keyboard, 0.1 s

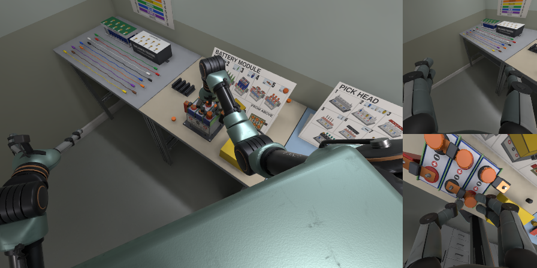R 36 634 497, 0 100 0, 100 0 -6, 21, tips 0 -20 146, 12 18 146, -12 19 146. L -445 452 262, -40 37 84, 91 25 32, 126, tips 0 75 145, 12 -74 147, -12 -74 147. Base. Camera 801, 0 86 51, 100 0 0

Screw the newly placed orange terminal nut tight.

R> d1 f1 q12 z3 index 0 2 0
